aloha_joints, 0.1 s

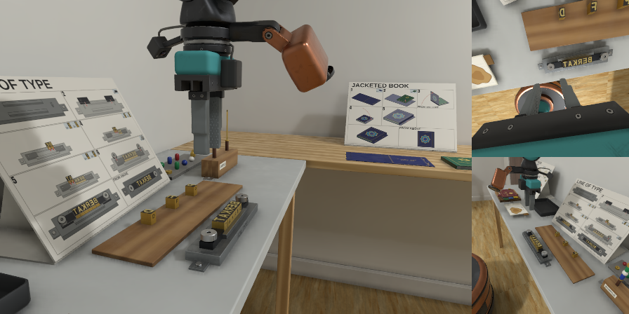R joints 17 -8 108 0 80 156, 550 -146 176, 0 0 -100, 13 -99 0, 38. Camera 330 274 262, 38 -90 -22, -92 -39 1
[0.290, -0.142, 1.892, -0.002, 1.390, 2.723, 0.35]

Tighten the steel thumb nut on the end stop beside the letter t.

done
